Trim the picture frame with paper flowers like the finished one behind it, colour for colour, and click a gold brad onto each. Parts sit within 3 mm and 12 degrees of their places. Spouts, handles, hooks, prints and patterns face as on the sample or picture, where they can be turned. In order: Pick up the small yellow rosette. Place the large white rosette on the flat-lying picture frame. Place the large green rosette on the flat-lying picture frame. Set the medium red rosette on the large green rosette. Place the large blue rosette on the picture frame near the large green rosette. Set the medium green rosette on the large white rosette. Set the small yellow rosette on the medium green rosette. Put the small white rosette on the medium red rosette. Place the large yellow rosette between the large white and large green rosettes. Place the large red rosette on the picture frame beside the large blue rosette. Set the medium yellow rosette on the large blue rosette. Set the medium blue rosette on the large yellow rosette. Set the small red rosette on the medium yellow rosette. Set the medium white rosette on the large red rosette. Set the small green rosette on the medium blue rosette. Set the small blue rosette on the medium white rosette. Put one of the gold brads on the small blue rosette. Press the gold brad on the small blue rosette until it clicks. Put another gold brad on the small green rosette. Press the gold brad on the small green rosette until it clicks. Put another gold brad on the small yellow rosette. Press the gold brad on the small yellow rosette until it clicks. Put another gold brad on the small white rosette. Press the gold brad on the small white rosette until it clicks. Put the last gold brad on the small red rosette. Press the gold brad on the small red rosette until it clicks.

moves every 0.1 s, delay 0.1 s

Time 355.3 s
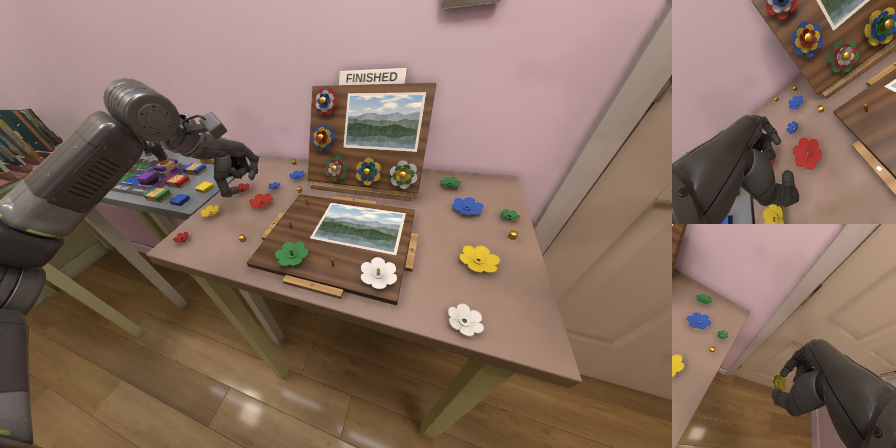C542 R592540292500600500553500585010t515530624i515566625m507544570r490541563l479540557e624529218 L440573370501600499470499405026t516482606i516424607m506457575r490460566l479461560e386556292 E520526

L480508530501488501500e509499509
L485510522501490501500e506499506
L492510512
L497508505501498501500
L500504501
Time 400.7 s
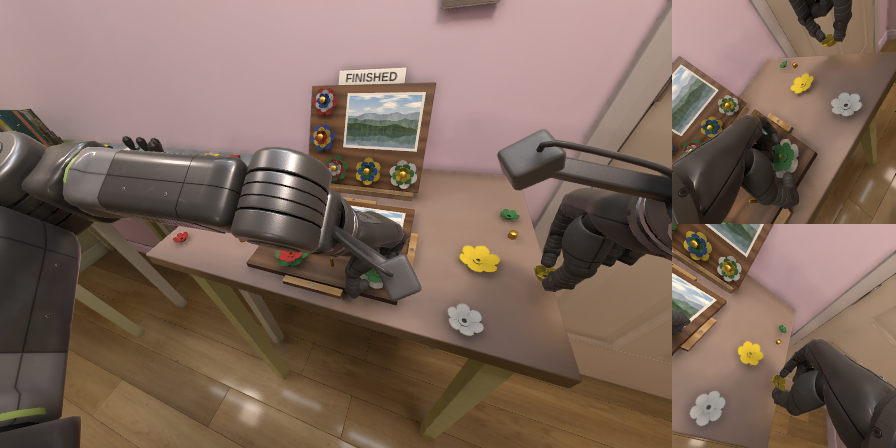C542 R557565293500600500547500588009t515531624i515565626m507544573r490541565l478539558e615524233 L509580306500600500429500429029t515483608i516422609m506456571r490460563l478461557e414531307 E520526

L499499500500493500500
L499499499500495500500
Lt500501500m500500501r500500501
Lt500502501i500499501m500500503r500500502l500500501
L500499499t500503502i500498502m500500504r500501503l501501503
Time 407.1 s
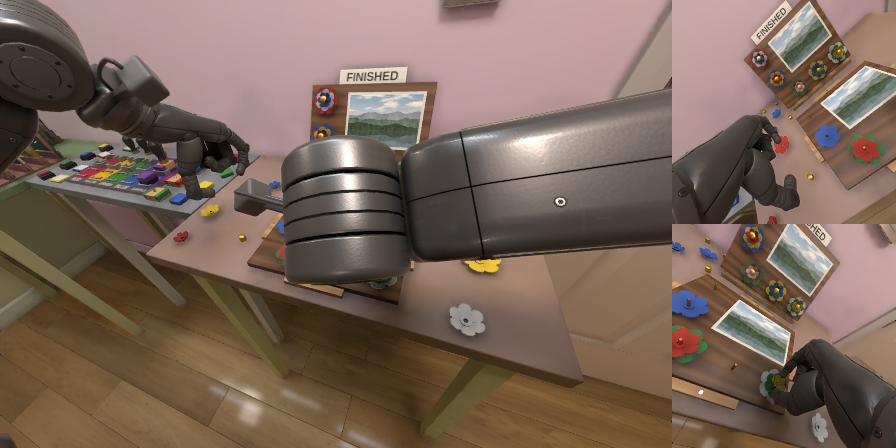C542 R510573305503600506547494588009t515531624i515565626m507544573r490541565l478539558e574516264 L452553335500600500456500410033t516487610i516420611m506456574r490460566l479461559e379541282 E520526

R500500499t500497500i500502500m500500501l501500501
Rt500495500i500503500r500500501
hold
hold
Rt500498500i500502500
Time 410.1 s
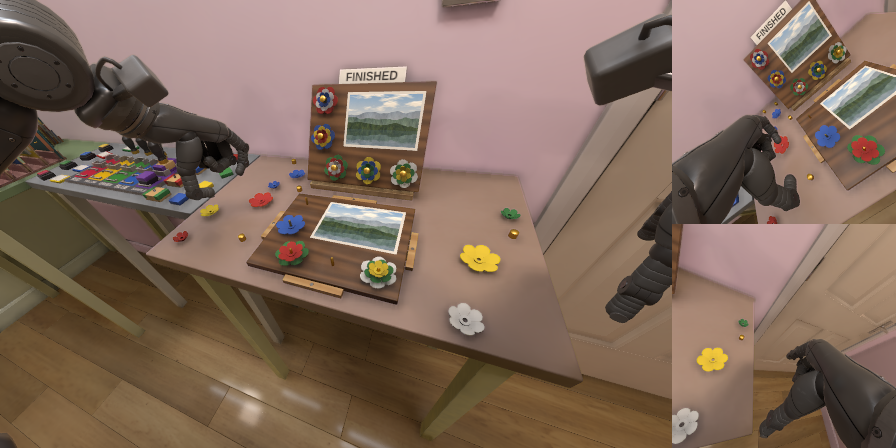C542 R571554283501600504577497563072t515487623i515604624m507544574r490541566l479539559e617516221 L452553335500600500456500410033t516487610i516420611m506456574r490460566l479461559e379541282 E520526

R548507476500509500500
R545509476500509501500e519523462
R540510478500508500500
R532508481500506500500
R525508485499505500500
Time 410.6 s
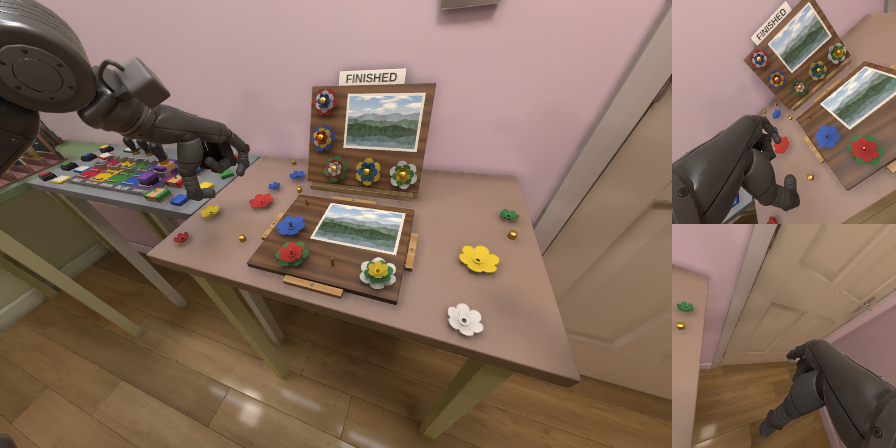C542 R592560272500600505585497552072t515488623i515604624m507544574r490541566l479539559e626529203 L452553336500600500456500410033t516487610i516420611m506456574r490460566l479461559e379541282 E520526

R517505490
R510503494500502500500
R504501496
hold
hold
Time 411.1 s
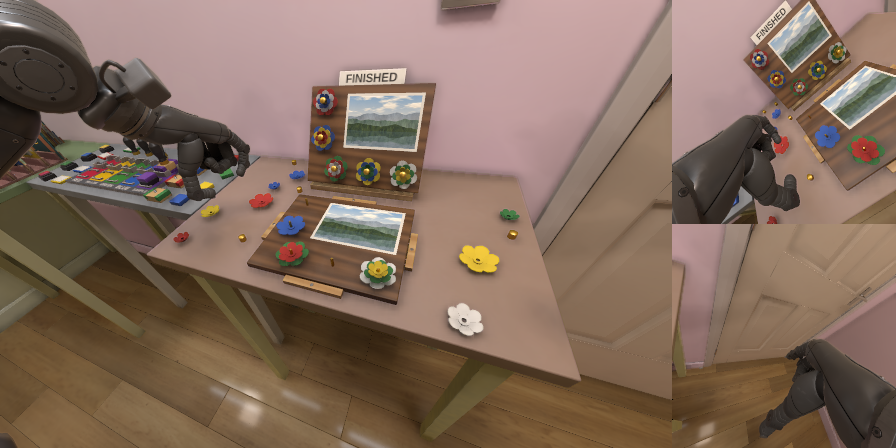C542 R597561269500600504587498549072t515488623i515604624m507544574r490541566l479539559e628533198 L452553336500600500456500410033t516487610i516420611m506456574r490460566l479461559e379541282 E520526

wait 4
R499498500
hold
hold
hold
R503501497500501500500
R507503494
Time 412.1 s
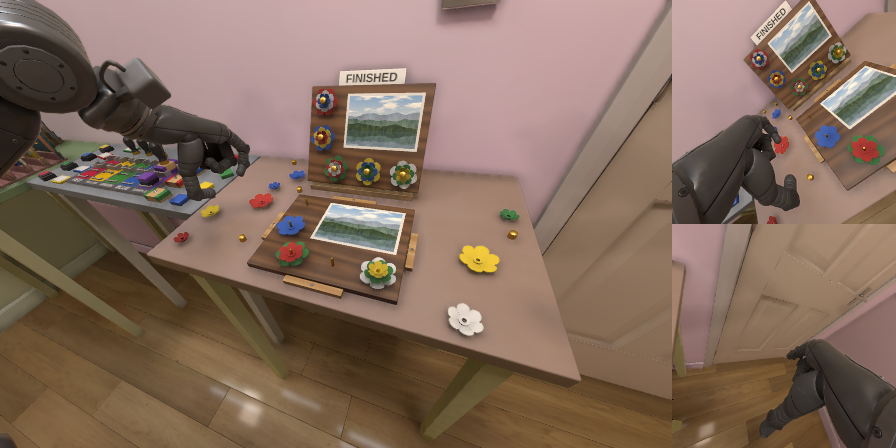C542 R597561269500600504587498549072t515488623i515604624m507544574r490541566l479539559e628533198 L452553336500600500456500410033t516487610i516420611m506456574r490460566l479461559e379541282 E520526

R513507490500503500500
R519510486500504500500
R526515480500506501500
R531520476500507501500
R534526473500508501500
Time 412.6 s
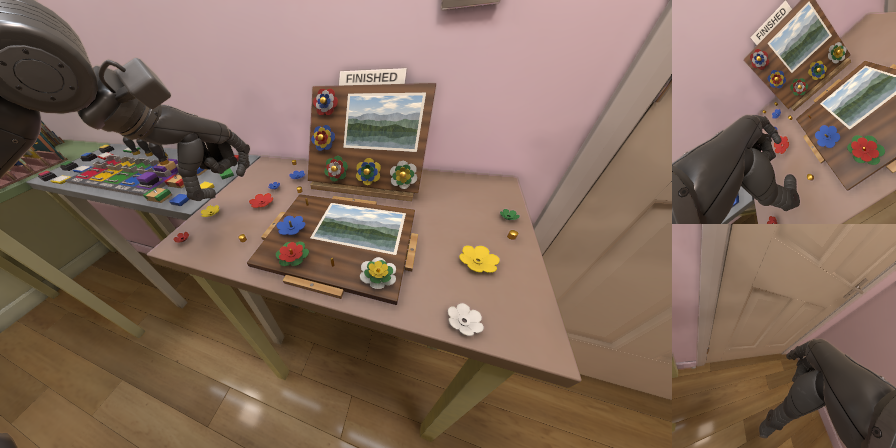C542 R606567262499600504590499543072t515488623i515604624m507544574r490541566l479539559e629543187 L452553336500600500456500410033t516487610i516420611m506456574r490460566l479461559e379541282 E520526

R533531471500509500500
R530535470500509500500
R527537471499509500500
R523541471499509501500e485532461
R519543472500509501500e483531463
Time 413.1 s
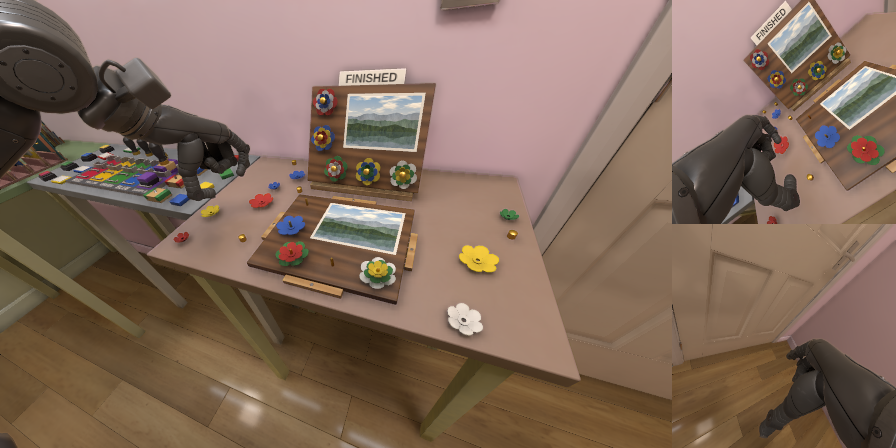C542 R622585248499600503596500528072t515488623i515604624m507544574r490541566l479539559e625560166 L452553336500600500456500410033t516487610i516420611m506456574r490460566l479461559e379541282 E520526

R515545473500509500500e481526466
R512547474500509500500e480518468
R508548475500509500500e480513471
R505548476500509501500e481511476
R502549478500509501500
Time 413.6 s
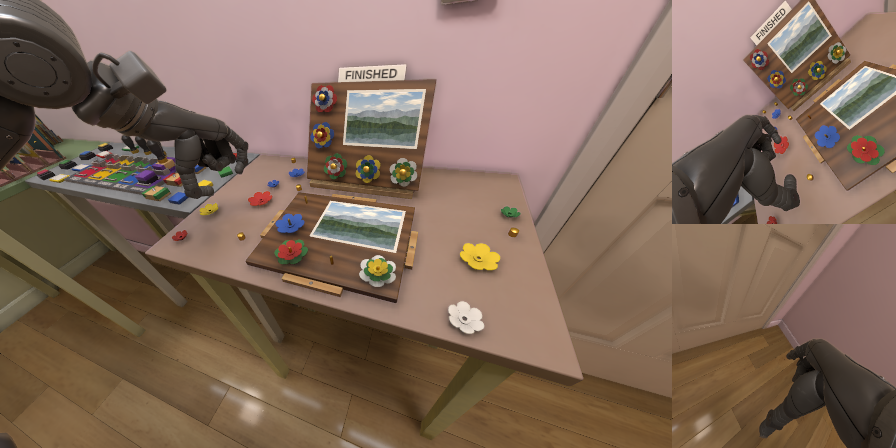C542 R628608234498600503599501512072t515488623i515604624m507544574r490541566l479539559e614569150 L452552335500600500456500410033t516487610i516420611m506456574r490460566l479461559e378540282 E520526

R500550479500509501500e492492487
R497551480500509500500e500480496
R495551481500509500500e508474506
R493550483500509501500e516474518
R492551483500509501500e521480530
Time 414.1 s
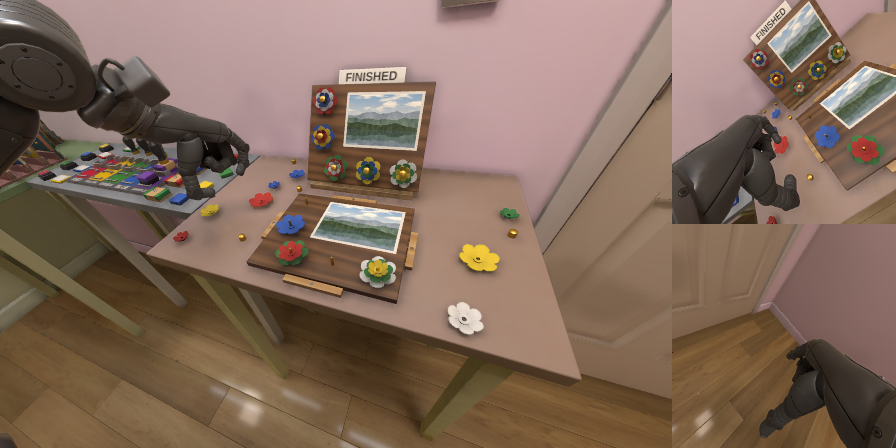C542 R627636224497600504600503496072t515488623i515604624m507544574r490541566l479539559e616561150 L452553336500600500456500410033t516487610i516420611m506456574r490460566l479461559e379541282 E520526

R490551484500509501500e523489539
R489551485500509501500e525497546
R487551486500509501500
R486551487500510501500e518516553
R485551487500510501500e511528547
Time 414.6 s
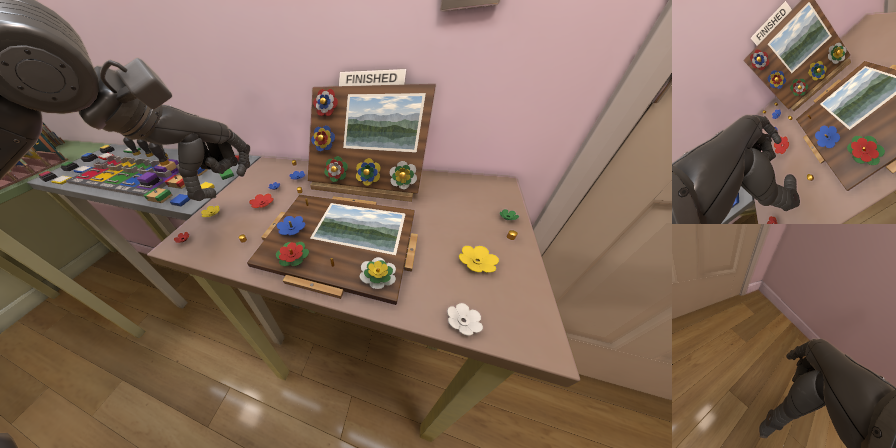C542 R621662218496600504598504482072t515488623i515604624m507544574r490541566l479539559e627560176 L450552336500600500457500410033t516487610i516420611m506456574r490460566l479461559e377540282 E520526

R484551488500509501500
R481553487500510501500
R481554487499510501500
R482550489499509501500
R481550490500509501500
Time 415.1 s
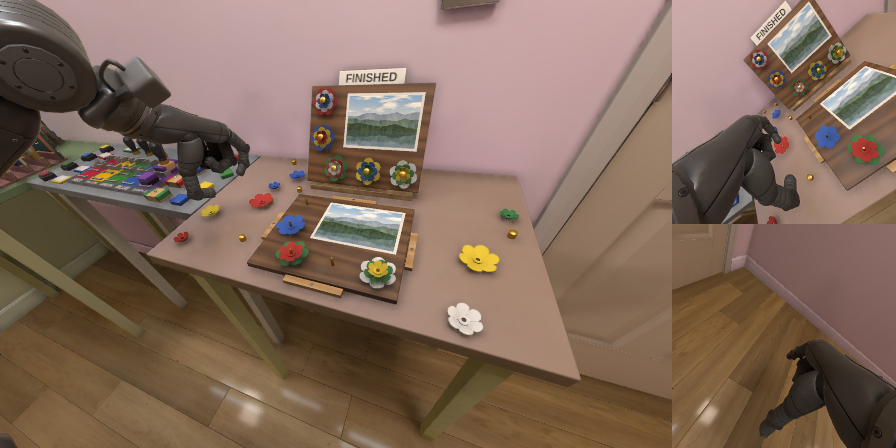C542 R613690210496600504593506464072t515488623i515604624m507544574r490541566l479539559e627581193 L452553336500600500456500410033t516487610i516420611m506456574r490460566l479461559e379541282 E520526

R481550490500509501500
R480550490499509501500e480543524
R480549492499509501500e476542521
R479549492500509501500e473542517
R479549492500509501500
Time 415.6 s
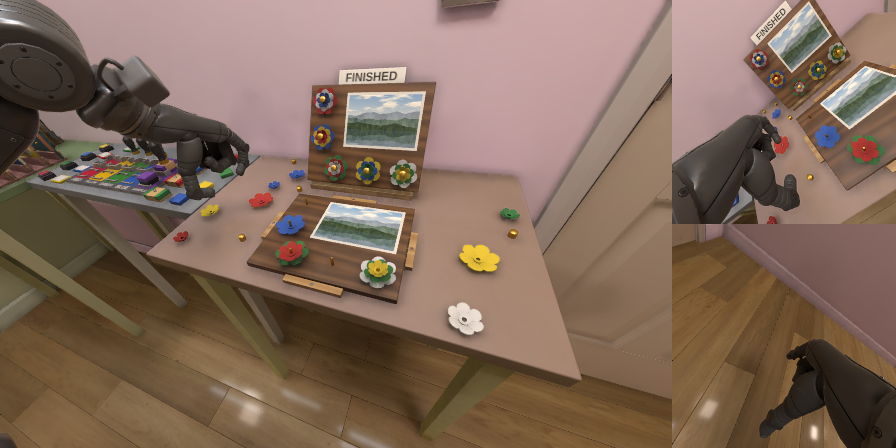C542 R603717206494600505586507450072t515488623i515604624m507544574r490541566l479539559e616603204 L452553336500600500456500410033t516487610i516420611m506456574r490460566l479461559e379541282 E520526

R479549492500509501500
R480546494500508500500
R481542494500508500500
R484535495500507501500e466526507
R488527496499505501500
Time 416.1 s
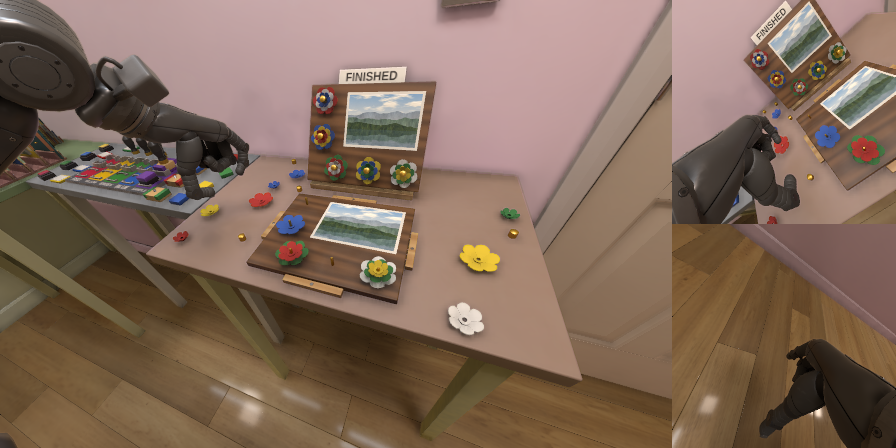C542 R592741202494600506577508437072t515488623i515604624m507544574r490541566l479539559e598621208 L452553335500600500456500410033t516487610i516420611m506456574r490460566l479461559e379541282 E520526

R492518498500503500500
R495511499500502500500
R498504499
hold
hold
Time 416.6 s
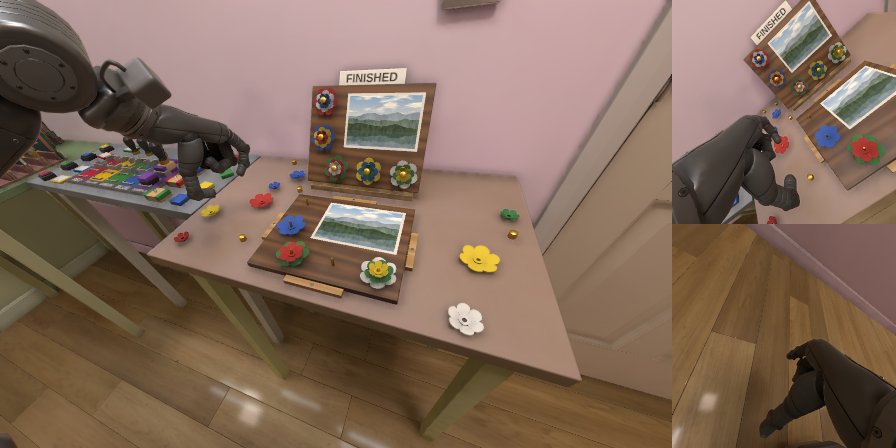C542 R589749202494600506575508434072t515488623i515604624m507544574r490541566l479539559e592625208 L452553336500600500456500410033t516487610i516420611m506456574r490460566l479461559e379541282 E520526

hold
hold
hold
R501500501
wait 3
B500499501
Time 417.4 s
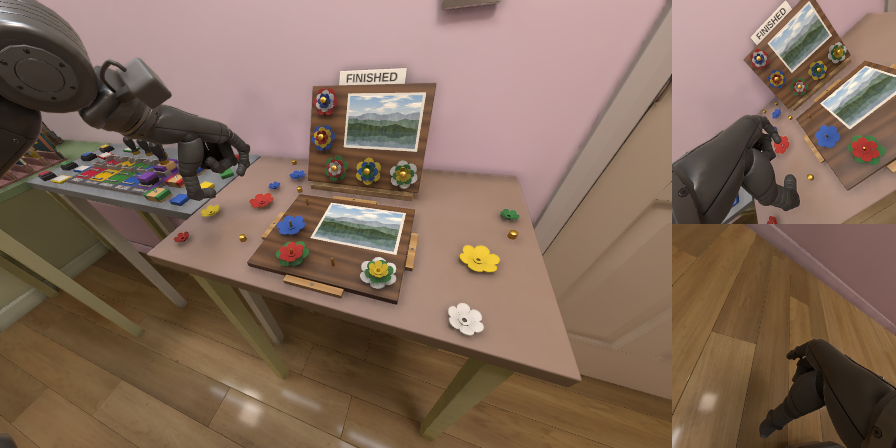C542 R589749202494600505575508434072t515488623i515604624m507544574r490541566l479539559e592625209 L452553336500600500456500410033t516487610i516420611m506456574r490460566l479461559e379541282 E520526

B499496506
B498492512
B497488518
B496483524
B495479531
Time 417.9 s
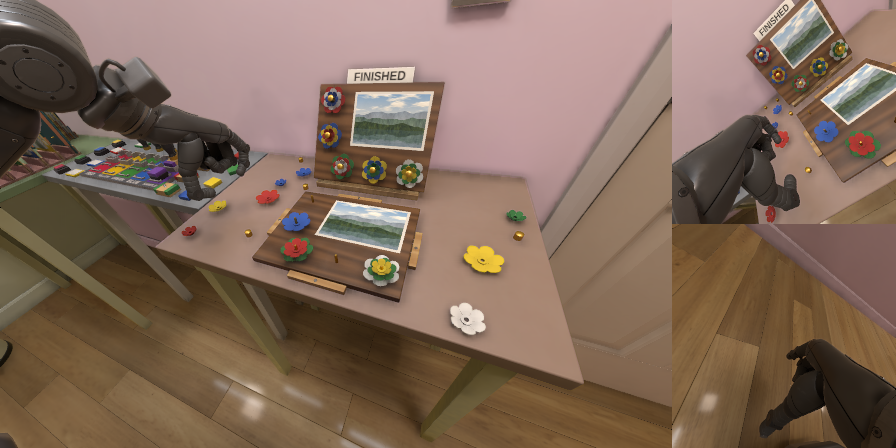C542 R590747204494600505577508436072t515488623i515604624m507544574r490541566l479539559e593624211 L449552334500600500458500409033t516487610i516420611m506456574r490460566l479461559e378539278 E520526

B494475537
B494472542
B493467548
R500500500 B492464553
B492461557
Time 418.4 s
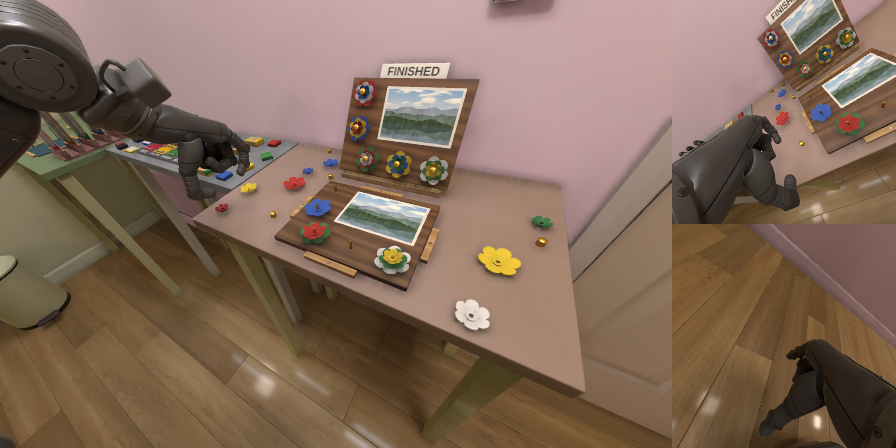C543 R593749203494600505578508438072t515488623i515604624m507544574r490541566l479539559e595625210 L449553330500600500460500408033t516487610i516420611m506456574r490460566l479461559e379541272 E520526

B491458562
B491455566
B491452571
B491450574
B490448577
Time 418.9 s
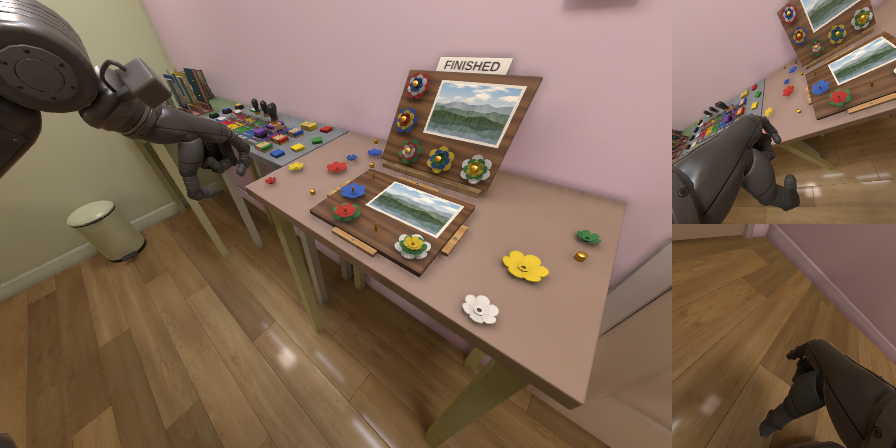C542 R596745205494600505579508439072t515488623i515604624m507544574r490541566l479539559e598621212 L450549329500600500462500408033t516487610i516420611m506456574r490460566l479461559e381537271 E520526

B490446579
B489444582
B489444583
B490443584
B490442585
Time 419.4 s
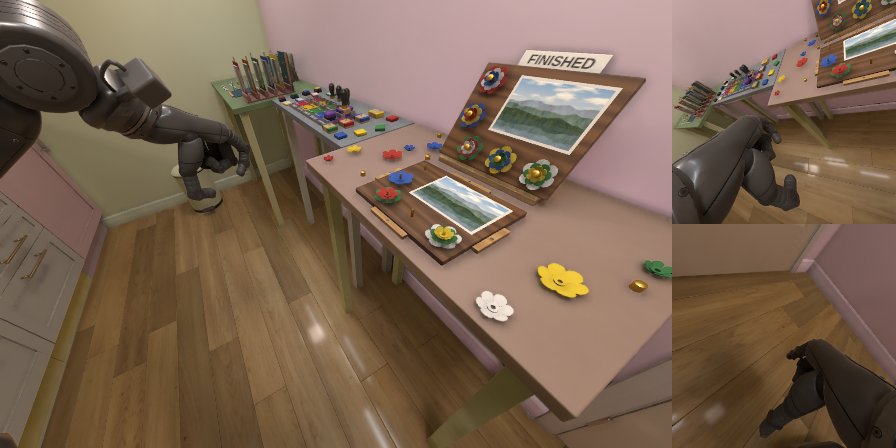C542 R594745206494600505579508440072t515488623i515604624m507544574r490541566l479539559e596622213 L447550329501600500463500407033t516487610i516420611m506456574r490460566l479461559e379538271 E520526

B490442586
B489442586
B489443584
B489443584
B490444581
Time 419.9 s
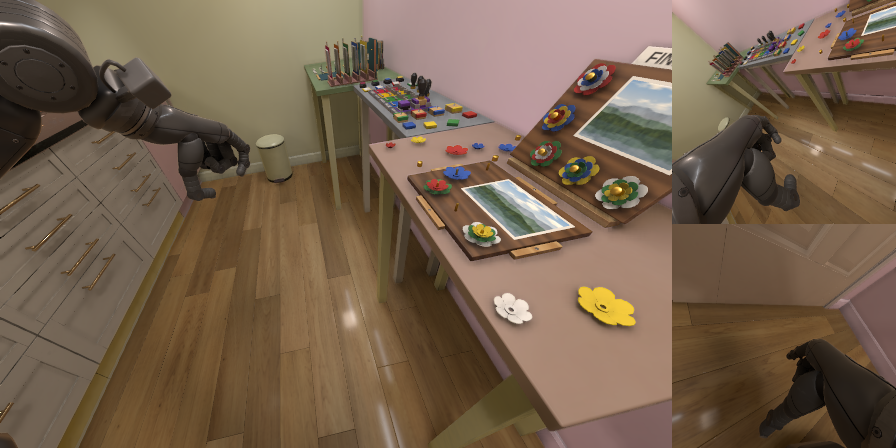C541 R592746201494600505578508439072t515488623i515604624m507544574r490541566l479539559e594623208 L447550326500600500461500408033t516487610i516420611m506456574r490460566l479461559e377538269 E520526

B490444581
B490447578
B491450575
B491452572
B491454568
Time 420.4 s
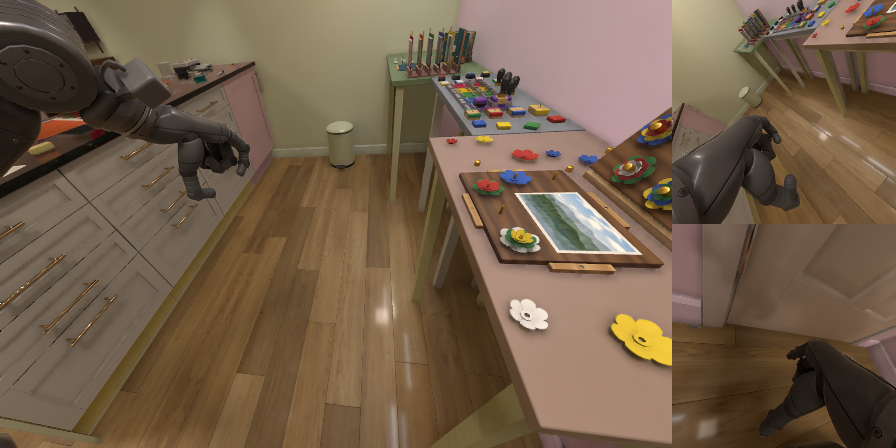C542 R595745205494600505579508439072t515488623i515604624m507544574r490541566l479539559e597622211 L449549329500600500462500408033t516487610i516420611m506456574r490460566l479461559e379537271 E520526

B491456564
B491459559
B492464554
B493467549
B494470544
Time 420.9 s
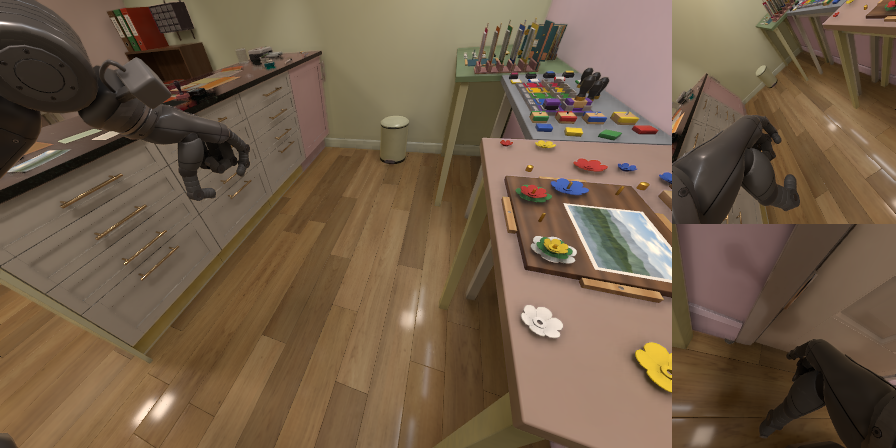C542 R595744200494600505577508436072t515488623i515604624m507544574r490541566l479539559e596620206 L454548329500600500459500409033t516487610i516420611m506456574r490460566l479461559e382536277 E520526

B494474538
B495479532
B496482527
B497486520
B497491514
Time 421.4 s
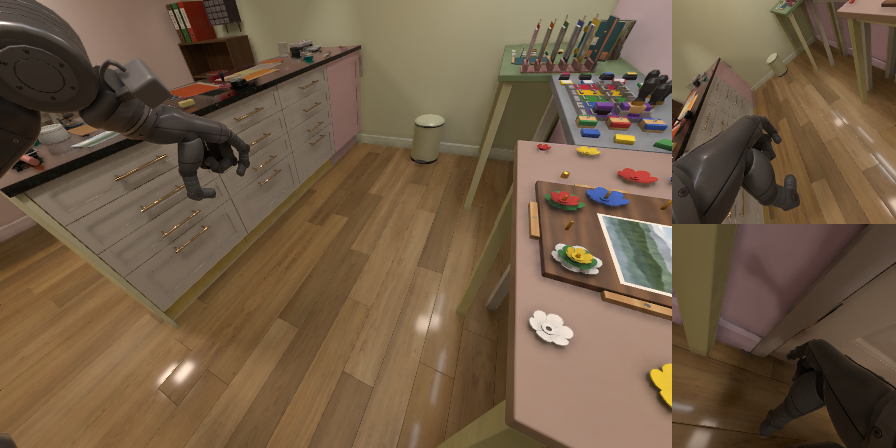C542 R591745206494600505577508436072t515488623i515604624m507544574r490541566l479539559e593621213 L450549336500600500458500409033t516487610i516420611m506456574r490460566l479461559e378537280 E520526

B498495508
hold
hold
hold
R500501499 L500501499e501505503
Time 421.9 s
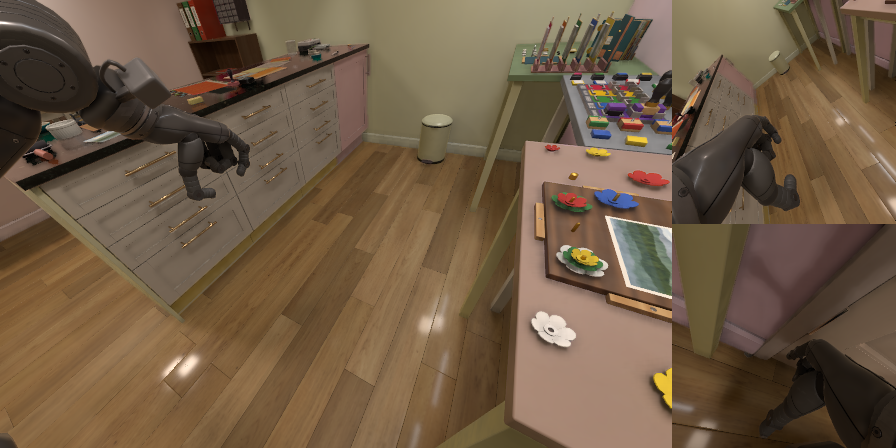C541 R591748200494600505576508435072t515488623i515604624m507544574r490541566l479539559e594625207 L452553332500600500457500410033t516487610i516420611m506456574r490460566l479461559e380540278 E520526

R499508497e502509496 L501509500e503518509
R498517495499500501500e506520493 L502519501499500500500e506534516
R498524495e507528493 L501527502e507544519
R500528497499500500500e504530495 L501530502499500501500e506545517
R500525499e506528497 L500525500e506540516
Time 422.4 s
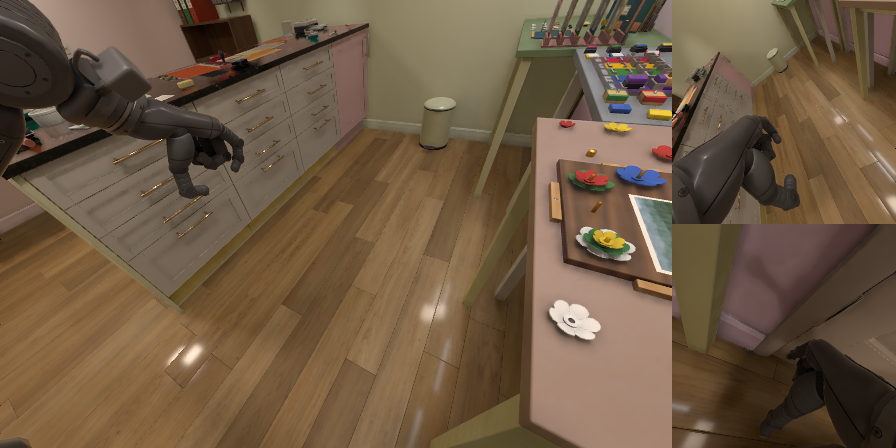C544 R586746193493600504575508434072t515488623i515604624m507544574r490541566l479539559e590623200 L448552330500600498457498410033t516487610i516420611m506456574r490460566l479461559e378545281 E520526

R500521500e510526498 L500520499500500500500e506537516
R500520501e512525498 L500517498e507536516
R500521501e511526497 L501519498e508538518
R502519503501500500500e512525495 L500517497e510538520
R502514505502500500500e516522494 L500511496501500500500e513536524
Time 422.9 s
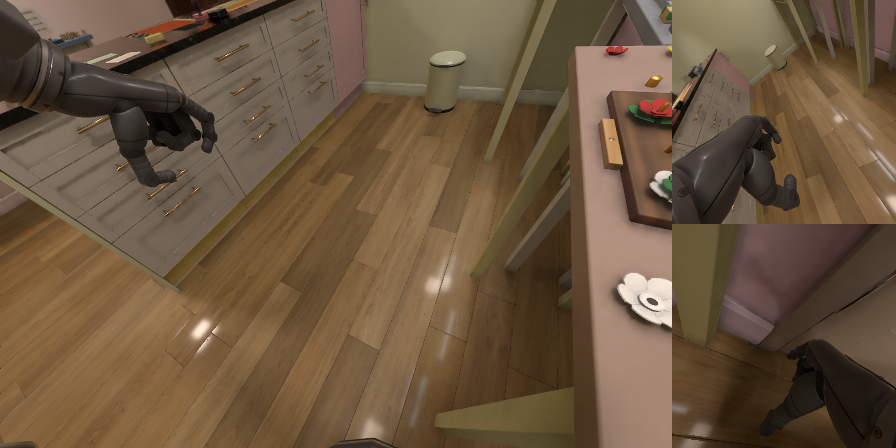C549 R585739187493600503577507437072t515488623i515604624m507544574r490541566l479539559e595618191 L444544318500600498460499409033t516487610i516420611m506456574r490460566l479461559e378546276 E520526

R502506506e514514493 L499501495e514526522
L500496496501500500500e509512514
R501498502 Le503502504
R499500499501500500500
R499501498 L500501500
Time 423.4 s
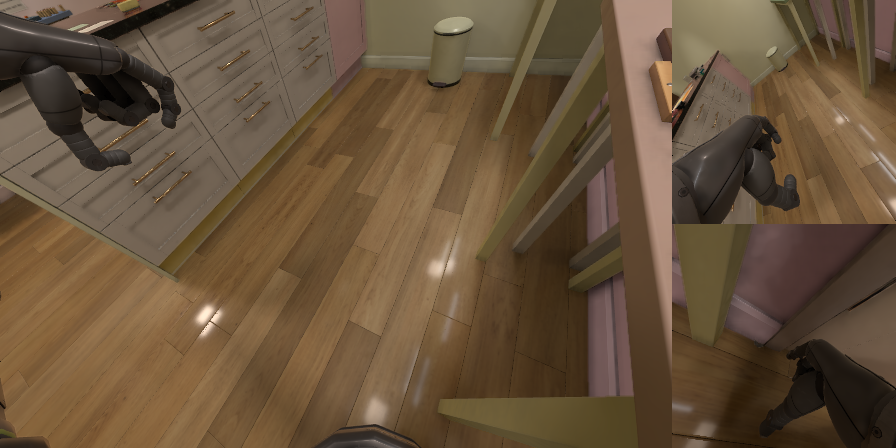C553 R583729177494600505577508436072t515488623i515604624m507544574r490541566l479539559e596611177 L441533305500600500459500409033t516487610i516420611m506456574r490460566l479461559e378542270 E520526

hold
R501501500
R503502501
R506505503500499500500
R510510505
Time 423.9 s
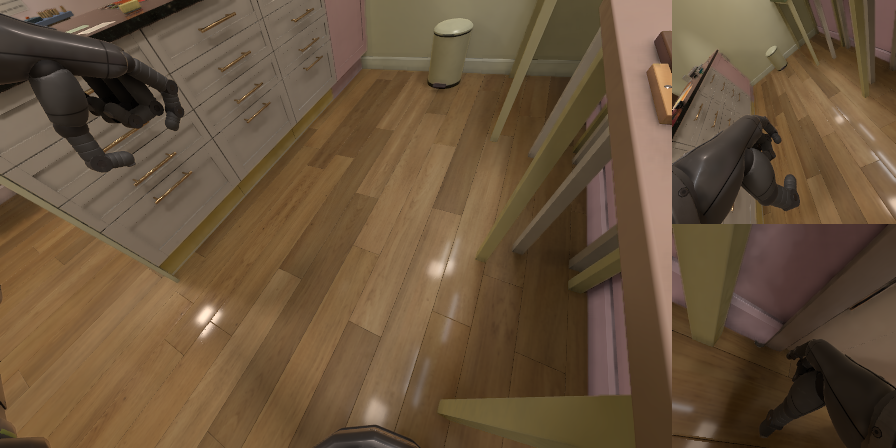C553 R584731177494600505577508437072t515488623i515604624m507544574r490541566l479539559e595612178 L441534306500600500459500409033t516487610i516420611m506456574r490460566l479461559e379542271 E520526

R514515507501498501500
R519520509501498501500
R520522510501498501500
R517521509
R512517506500499501500
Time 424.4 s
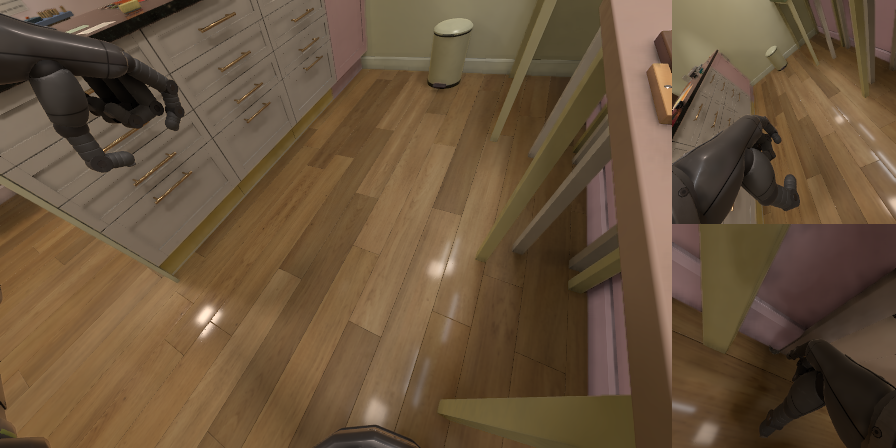C553 R593741182492599506579510439072t515488623i515604624m507544574r490541566l479539559e588616182 L441534306500600500459500409033t516487610i516420611m506456574r490460566l479461559e379542271 E520526

R507511504500499500500
R505506502500499500500
hold
hold
hold
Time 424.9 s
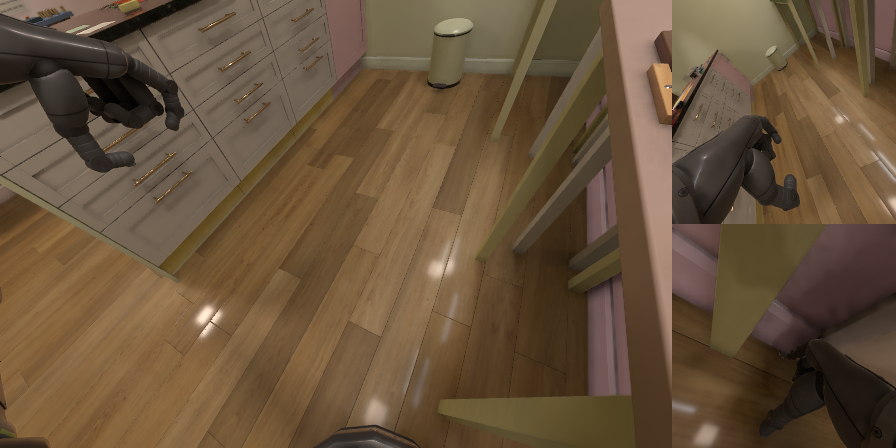C553 R595745183491599506579511440072t515488623i515604624m507544574r490541566l479539559e584618183 L441534306500600500459500409033t516487610i516420611m506456574r490460566l479461559e379542271 E520526

hold
R502502499
R505504498
R505506498
R504506498
R501506499
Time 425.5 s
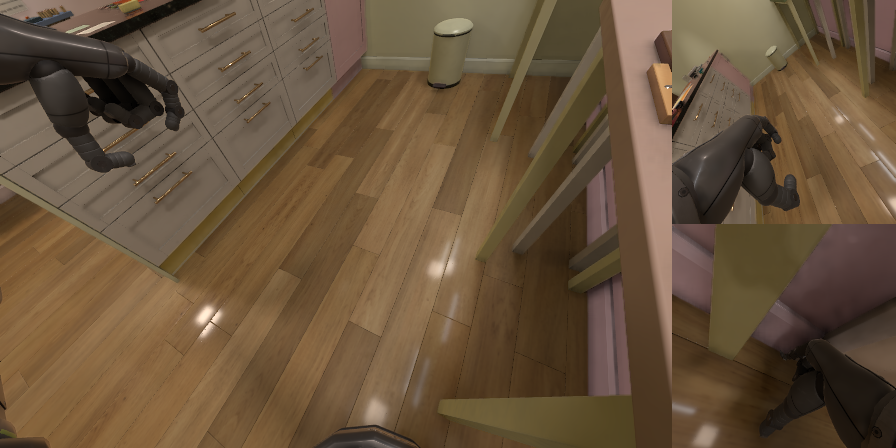C553 R597747182491599506579511440072t515488623i515604624m507544574r490541566l479539559e580620184 L441534306500600500459500409033t516487610i516420611m506456574r490460566l479461559e379542271 E520526

R500505499
R500504500
R501503499
R500503500
R500502500
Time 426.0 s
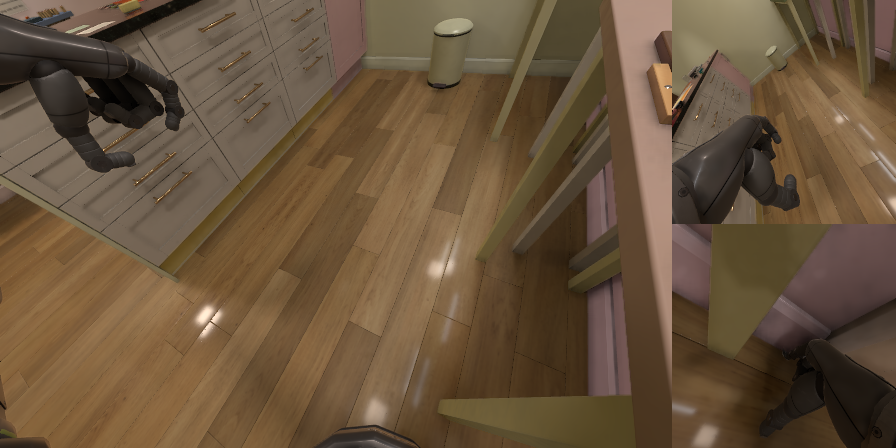C553 R597750182491599506579511440072t515488623i515604624m507544574r490541566l479539559e574623185 L441534306500600500459500409033t516487610i516420611m506456574r490460566l479461559e379542271 E520526

R499501501
hold
R499500500
R498500500i501501499
R496500500
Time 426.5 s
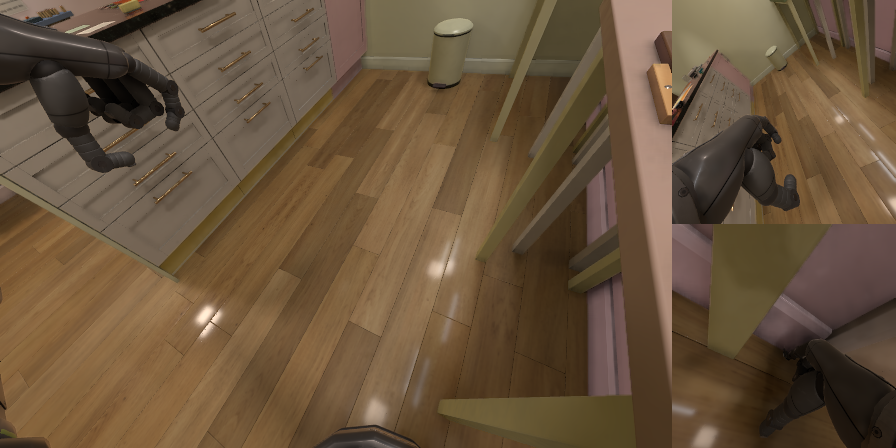C553 R597750182492599506579510440072t515488623i515605624m507544574r490541566l479539559e573623186 L441534306500600500459500409033t516487610i516420611m506456574r490460566l479461559e379542271 E520526

R494500501
R492500502i500502499
R490500502i500503499
R488500502501501500500
R488500503501503500500e500500505
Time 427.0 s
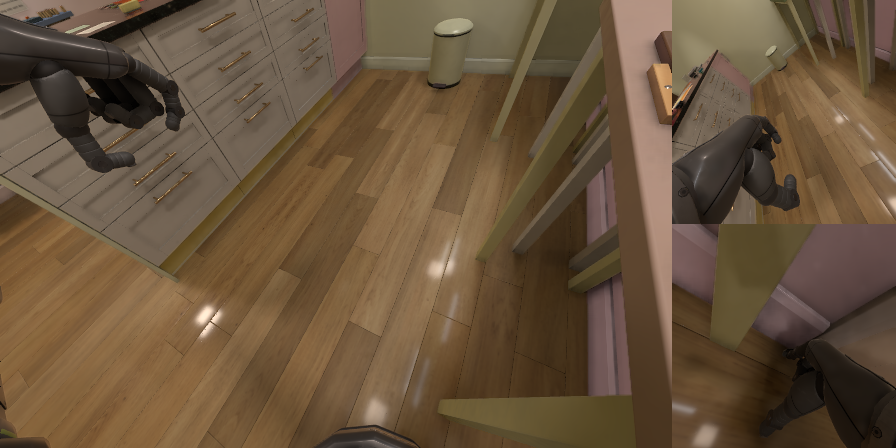C553 R593750183492599506579510440073t515488623i516606624m507544574r490541566l479539559e573623186 L441534306500600500459500409033t516487610i516420611m506456574r490460566l479461559e379542271 E520526

R486500504500504500500
R485500505500504500500i499500500
R483499503500504500500i500499500
R484499504500504500500i500499500
R483499504499504500500
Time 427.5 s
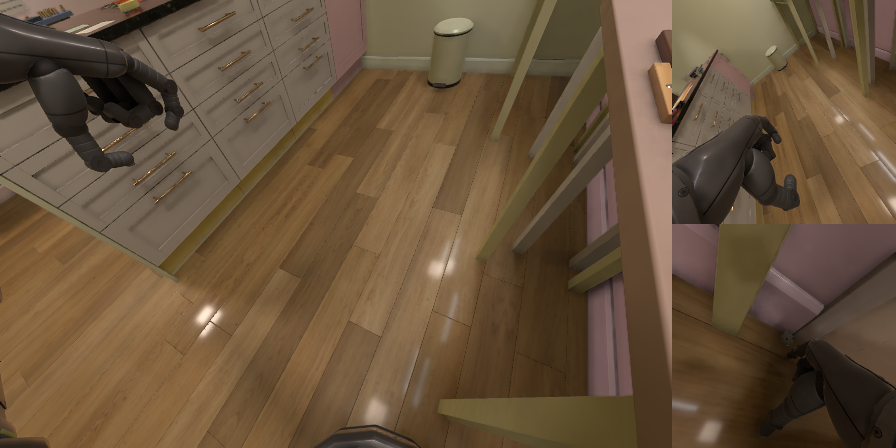C553 R585750185493600507575510434072t515488623i515605624m507544574r490541566l479539559e571624188 L441534306500600500459500409033t516487610i516420611m506456574r490460566l479461559e379542271 E520526

R483500505499504500500
R483500504500504500500
R484500504500505499500
R484499504500505499500
R484500504500504500500
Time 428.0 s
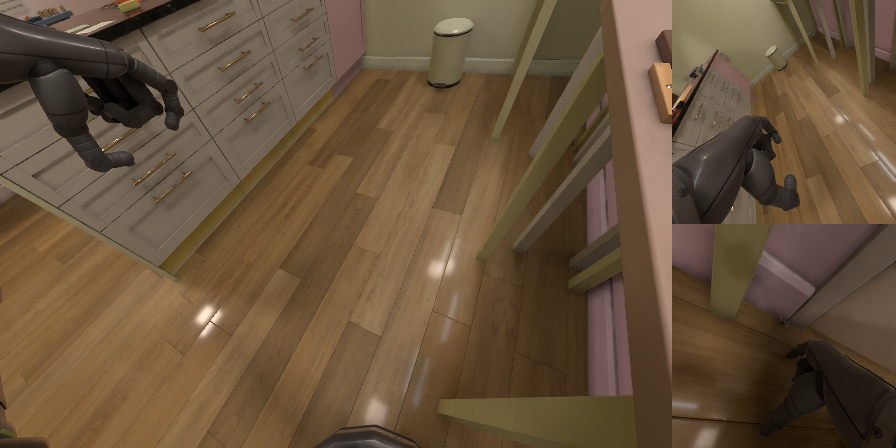C553 R576750187494600506569509428072t515487623i515605623m507544574r490541566l479539559e567625190 L441534306500600500459500409033t516487610i516420611m506456574r490460566l479461559e379542271 E520526

R486500504500503500500
R487500503499503500500
R488499503499503500500
R491499502500503500500
R493499502
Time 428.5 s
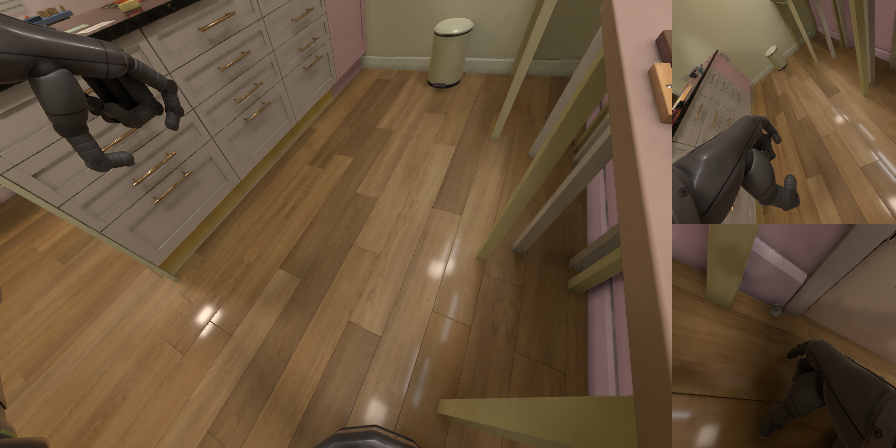C553 R570750189495600506565508425072t515487623i515605623m507544574r490541566l479539559e563625191 L441534306500600500459500409033t516487610i516420611m506456574r490460566l479461559e379542271 E520526

R494500501500501500500
R496500501500501500500
hold
R499499500
hold
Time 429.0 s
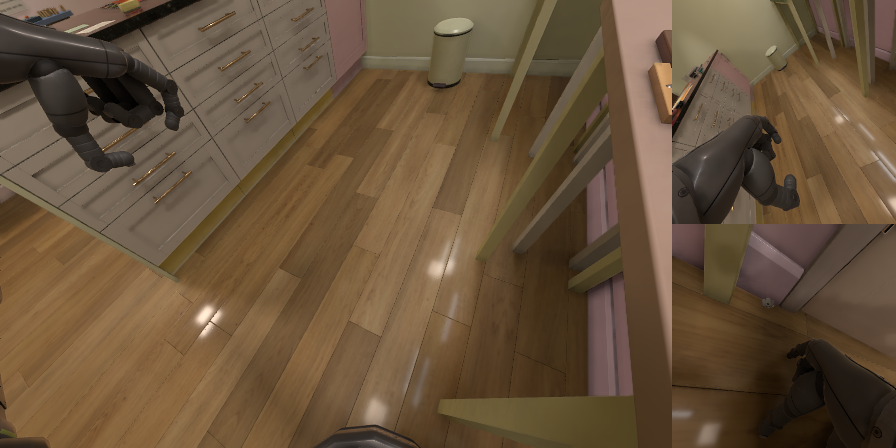C553 R568750189495600506564508423072t515487623i515605623m507544574r490541566l479539559e562626192 L441534306500600500459500409033t516487610i516420611m506456574r490460566l479461559e379542271 E520526

R500499500
hold
hold
hold
hold
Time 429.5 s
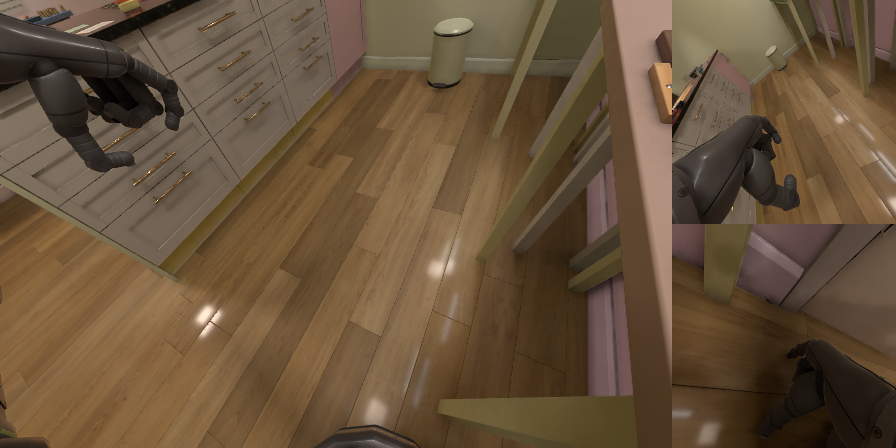C553 R568750189495600506564508424072t515487623i515605623m507544574r490541566l479539559e562626192 L441534306500600500459500409033t516487610i516420611m506456574r490460566l479461559e379542271 E520526

hold
hold
hold
hold
hold
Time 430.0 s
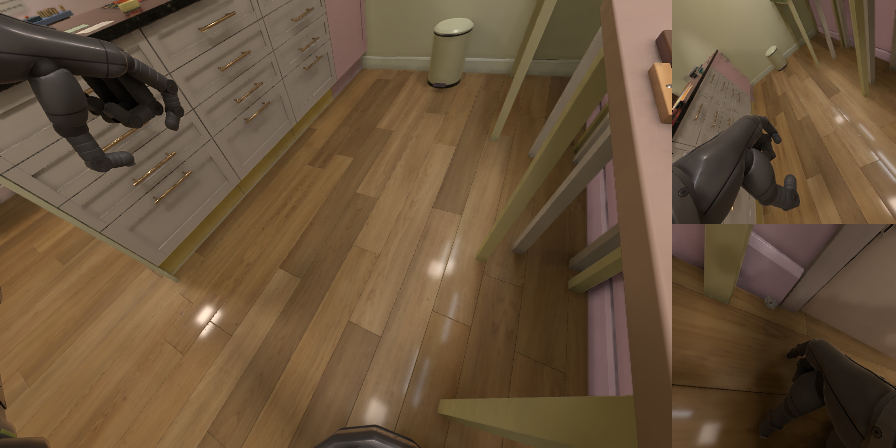C553 R568750189495600506564508424072t515487623i515605623m507544574r490541566l479539559e562626192 L441534306500600500459500409033t516487610i516420611m506456574r490460566l479461559e379542271 E520526

hold
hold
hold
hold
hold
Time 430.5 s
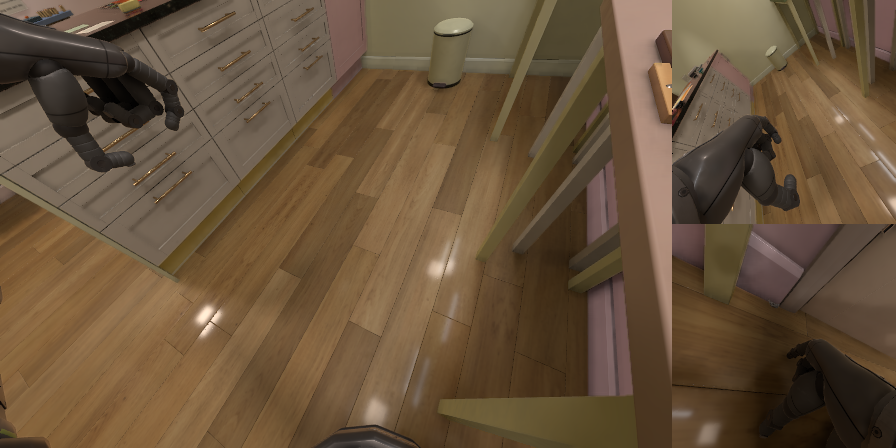C553 R568750189495600506564508424072t515487623i515605623m507544574r490541566l479539559e562626192 L441534306500600500459500409033t516487610i516420611m506456574r490460566l479461559e379542271 E520526

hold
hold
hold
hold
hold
